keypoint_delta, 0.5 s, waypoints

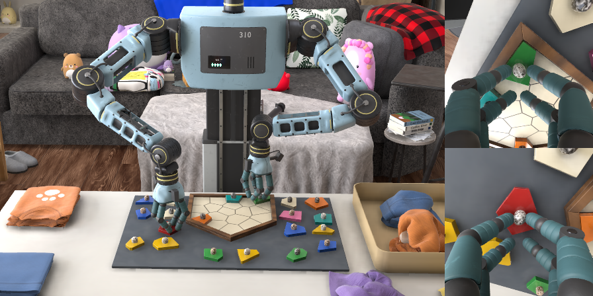R -145 922 1634, 4 100 -6, 87 0 49, 12, tips 19 -13 131, 19 15 131, -19 13 131, -19 -13 131. L 105 914 1810, -6 100 -3, 56 1 -83, 17, tips 19 17 131, 19 -16 131, -19 -10 129, -19 10 129. Base. Camera 1755, 0 39 92, 100 0 0

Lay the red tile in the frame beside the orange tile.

R501478500510500505489500493t500511495i500485493m500487494r500513494 L503466487503500494496499505t500504500i500496500m500491503r500510502 B500500500
